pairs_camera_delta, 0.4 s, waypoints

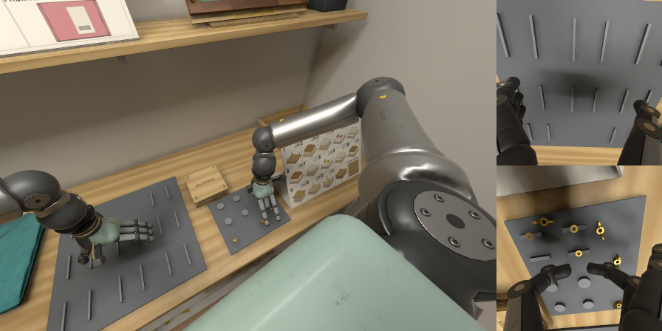R 48 143 732, 0 66 75, 42 68 -60, 21, tips 0 -20 129, 23 103 129, 0 18 131, -23 101 131. L -397 251 560, -1 66 75, -89 34 -31, 126, tips 0 92 134, 23 -90 136, 0 -90 136, -23 -90 137. Base. Head -34 49. Camera 694, 0 -66 -75

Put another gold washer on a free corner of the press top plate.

R: position x=+5 y=+21 z=+26 rotation rx=-0.1 ry=+1.8 rz=+2.0 grip=-1 thumb thumb_x=+0 thumb_y=+0 thumb_z=+0 index index_x=+0 index_y=+0 index_z=+0 middle middle_x=+0 middle_y=-1 middle_z=+0 ring ring_x=+0 ring_y=+2 ring_z=-2 | L: position x=+0 y=+0 z=+0 rotation rx=+0.0 ry=+0.1 rz=-0.1 thumb thumb_x=+0 thumb_y=+0 thumb_z=+0 index index_x=+0 index_y=+1 index_z=+0 middle middle_x=+0 middle_y=+0 middle_z=+0 ring ring_x=+0 ring_y=+1 ring_z=+0 | base forward=+0 left=+0 turn_left=+0.0 | head pan=+0.1 tilt=+0.0
